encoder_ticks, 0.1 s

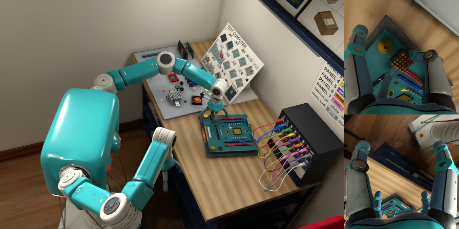R joints 123 66 -82 114 -55 92 149, 365 -177 241, 0 0 -100, -24 97 0, 126, tips 0 -73 123, 72 0 123, 0 72 123, -72 0 123. L joints 98 52 -98 61 -70 78 124, 607 322 46, 1 1 -100, -15 99 1, 22, tips 0 20 122, 75 0 122, 0 -15 120, -75 0 122. Torso joints 315. Base. Camera 381 -867 1326, 0 68 -73, 100 5 5
3449,2803,1117,3340,1424,3099,3749,126,0,-73,123,72,0,123,0,72,123,-72,0,123,3163,2644,935,2743,1249,2939,3458,22,0,20,122,75,0,122,0,-15,120,-75,0,122,315,0,0,2048

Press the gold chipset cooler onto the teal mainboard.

3450,2802,1118,3337,1425,3101,3748,126,0,-73,123,72,0,123,0,72,123,-72,0,123,3161,2643,935,2741,1251,2942,3455,7,0,3,115,75,0,122,0,4,111,-75,0,122,314,0,0,2048
